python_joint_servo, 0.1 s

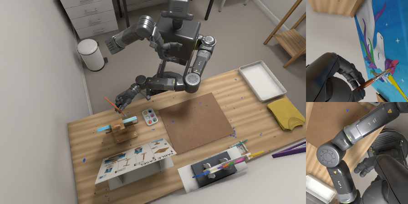R joints 117 15 -50 87 -55 99 -31, 337 73 460, -45 84 -30, 27 -19 -94, 72, tips 15 3 124, 24 90 126, 6 90 125, -10 41 66, -21 40 59. L joints 99 0 -94 77 -1 -59 -46, 685 -125 287, 88 10 47, -41 66 62, 4, tips 15 -36 124, 24 -55 125, 6 -55 125, -10 -43 56, -22 -42 51. Torso joints 199. Base. Camera 955 176 1145, -40 -16 -90, -35 94 -1
right.servo_j([2.034, 0.258, -0.881, 1.510, -0.966, 1.729, -0.532])
right.gripper.move(0.072)
right.move_thumb(0.015, 0.003, 0.124)
right.move_index(0.024, 0.090, 0.126)
right.move_middle(0.006, 0.090, 0.125)
right.move_ring(-0.010, 0.041, 0.066)
right.move_little(-0.021, 0.040, 0.059)
left.servo_j([1.720, 0.001, -1.647, 1.346, -0.026, -1.021, -0.810])
left.gripper.move(0.004)
left.move_thumb(0.015, -0.036, 0.124)
left.move_index(0.024, -0.055, 0.125)
left.move_middle(0.006, -0.055, 0.125)
left.move_ring(-0.010, -0.043, 0.056)
left.move_little(-0.022, -0.042, 0.051)
torso.move(0.199)
base.move(0.000, 0.000, 0.000)

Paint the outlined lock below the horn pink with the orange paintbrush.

right.gripper.move(0.073)
right.move_thumb(0.015, 0.002, 0.124)
right.move_middle(0.006, 0.091, 0.125)
left.servo_j([1.730, -0.007, -1.640, 1.323, -0.011, -1.005, -0.821])
left.gripper.move(0.000)
left.move_thumb(0.015, -0.044, 0.122)
left.move_index(0.023, -0.051, 0.124)
left.move_middle(0.005, -0.052, 0.123)
left.move_little(-0.022, -0.042, 0.050)
